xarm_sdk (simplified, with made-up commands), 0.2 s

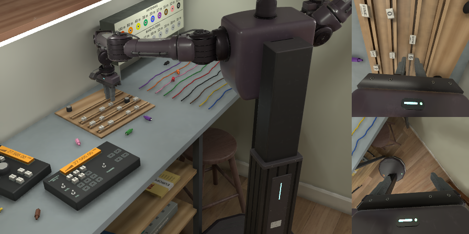R 326 -394 329, 0 0 -100, 0 -100 0, 110. L 503 505 62, 0 0 -100, 85 53 0, 23. Base. Camera -1244 736 1038, 81 -25 -53, -31 -95 -3
right.set_servo_cartesian([326.2, -393.9, 329.0, -180.0, 0.2, 0.0])
right.set_gripper_position(850)
left.set_servo_cartesian([503.5, 504.8, 62.2, -179.9, -0.2, 121.8])
left.set_gripper_position(178)
base.move(0.0, 0.0, 0.0)

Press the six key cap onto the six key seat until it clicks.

right.set_servo_cartesian([326.1, -393.8, 329.0, -179.9, 0.1, 0.0])
left.set_servo_cartesian([503.9, 504.7, 59.2, -180.0, -0.1, 121.8])
base.move(0.0, -0.1, 0.0)
